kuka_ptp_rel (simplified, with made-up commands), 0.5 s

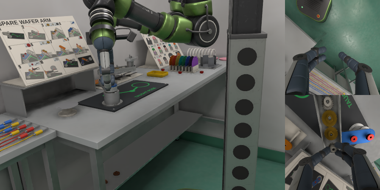R joints -21 10 95 -35 -95 -109, 525 -108 166, -4 6 -100, -56 83 7, 9, tips 0 -13 145, 12 14 147, -12 13 147. L joints 41 -14 131 -38 -100 -121, 262 461 229, 0 -1 -100, -37 93 -1, 31, tips 0 25 145, 12 -24 146, -12 -24 146. Torso joints 816. Base. Camera -12 1098 403, 26 -92 -30, -97 -25 -6

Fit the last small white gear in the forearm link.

R: PTP_REL {A1 0.00, A2 0.25, A3 -0.44, A4 -0.37, A5 -0.74, A6 1.15}
R: GRIP(0.0)
L: GRIP(31.0)
